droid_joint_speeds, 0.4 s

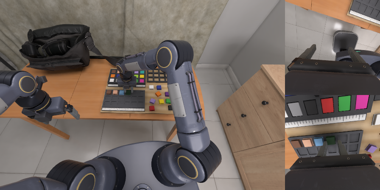R joints -21 59 2 78 -25 53 51, 525 -1 56, 0 0 -100, -20 -98 0, 35. L joints -19 -12 -16 122 -25 73 12, 288 278 252, 0 0 -100, 0 -100 0, 110. Torso joints 465. Base. Camera 42 -11 717, 54 -10 -83, -17 -99 0

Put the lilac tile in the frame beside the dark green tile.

[0.10, -0.43, -0.19, 0.65, 0.04, -0.32, 0.30, 0.63, 0.00, 0.00, 0.00, 0.00, 0.00, 0.00, 0.00, 0.00, 0.000, 0.000, 0.000, 0.000]
